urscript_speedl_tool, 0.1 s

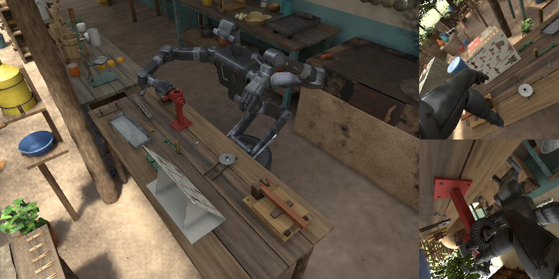R -283 970 1498, 61 -4 -79, 67 55 49, 92, tips 15 -6 125, 24 100 126, 7 100 126, -10 43 56, -22 41 51. L 152 774 1091, 0 100 0, 80 0 59, 96, tips 15 12 123, 21 -106 124, 4 -106 125, -13 -107 122, -28 -104 102. Base. Camera 1171, -3 67 74, 100 5 0

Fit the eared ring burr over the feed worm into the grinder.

speedl(in_tool([-0.004, 0.003, -0.033, 0.00, 0.00, 0.00]), a=5) # right
rq_move(12) # right
set_thumb([0.000, 0.000, 0.000]) # right
set_index([0.000, 0.000, 0.000]) # right
set_middle([0.000, 0.000, 0.000]) # right
set_ring([0.000, 0.000, 0.000]) # right
set_little([0.000, 0.000, 0.000]) # right
speedl(in_tool([0.000, 0.000, 0.000, 0.00, 0.00, 0.00]), a=5) # left
rq_move(0) # left
set_thumb([0.000, 0.000, 0.000]) # left
set_index([0.000, 0.000, 0.000]) # left
set_middle([0.000, 0.000, 0.000]) # left
set_ring([0.000, 0.000, 0.000]) # left
set_little([0.000, 0.000, 0.000]) # left
set_base([0.000, 0.000, 0.00])
